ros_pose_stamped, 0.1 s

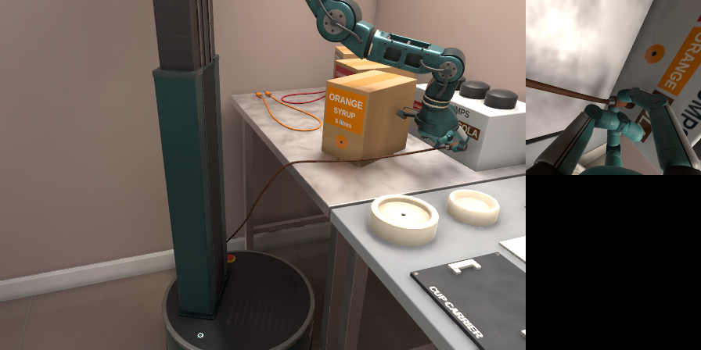R 573 -30 871, 49 41 -77, 75 26 61, 24, tips 0 30 106, 14 8 150, -13 8 150. Base. Camera 263 -1083 1290, -15 88 -45, 99 17 0
pose: {position: {x: 0.5735, y: -0.0299, z: 0.8710}, orientation: {x: 0.515, y: 0.788, z: 0.324, w: 0.099}}
gripper: {position: 0.0243}
thumb: {thumb_x: 0.0000, thumb_y: 0.0298, thumb_z: 0.1061}
index: {index_x: 0.0139, index_y: 0.0080, index_z: 0.1505}
middle: {middle_x: -0.0134, middle_y: 0.0078, middle_z: 0.1500}
base: {forward: 0.0000, left: 0.0000, turn_left: 0.000}

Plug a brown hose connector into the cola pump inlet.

pose: {position: {x: 0.5777, y: -0.0282, z: 0.8715}, orientation: {x: 0.514, y: 0.787, z: 0.325, w: 0.101}}
gripper: {position: 0.0096}
thumb: {thumb_x: 0.0000, thumb_y: 0.0297, thumb_z: 0.1061}
index: {index_x: -0.0058, index_y: -0.0028, index_z: 0.1379}
middle: {middle_x: 0.0059, middle_y: -0.0029, middle_z: 0.1378}
base: {forward: 0.0003, left: 0.0000, turn_left: 0.001}
